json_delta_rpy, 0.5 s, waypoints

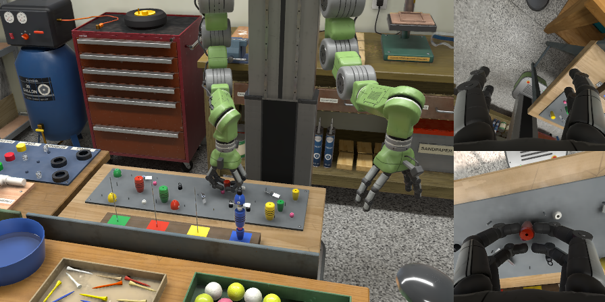R 379 -100 15, 0 0 -100, 14 99 0, 15, tips 18 -18 129, 18 12 128, -18 10 128, -18 -10 128. L 538 366 162, 0 0 -100, 53 -85 -1, 126, tips 18 74 147, 18 -74 147, -18 -74 147, -18 74 147. Base. Camera 1589 222 871, -84 -22 -50, -24 97 -2

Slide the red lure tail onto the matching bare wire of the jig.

{"right": {"position": {"x": 8.4, "y": -4.2, "z": 36.6}, "rotation": {"roll": 0.0, "pitch": 0.1, "yaw": -0.5}, "grip": 0.00, "thumb": {"thumb_x": 0.0, "thumb_y": 2.7, "thumb_z": 0.1}, "index": {"index_x": 0.0, "index_y": -3.6, "index_z": 0.2}, "middle": {"middle_x": 0.0, "middle_y": -1.9, "middle_z": 0.4}, "ring": {"ring_x": 0.0, "ring_y": 1.9, "ring_z": 0.4}}, "left": {"position": {"x": 0.0, "y": -0.1, "z": 0.0}}, "base": {"forward": 0.1, "left": 0.0, "turn_left": 0.0}}
